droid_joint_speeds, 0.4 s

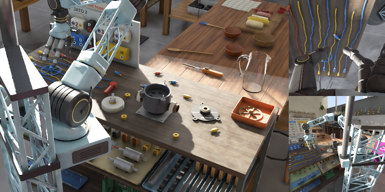R joints -26 56 71 100 -57 70 -102, 275 634 1008, 0 -1 -100, -81 -59 0, 35, tips 0 -30 175, 30 124 157, 0 28 178, -30 124 157. Torso joints 519. Base. Camera -321 -1158 2010, 43 71 -56, 87 -50 4

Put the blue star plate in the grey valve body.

[-0.07, 0.03, -0.04, -0.01, -0.03, -0.03, 0.02, 0.77, 0.000, 0.000, 0.000, 0.000, 0.000, 0.000, 0.000, 0.000, 0.000, 0.000, 0.000, 0.000, 0.000, 0.000, 0.000, 0.000]
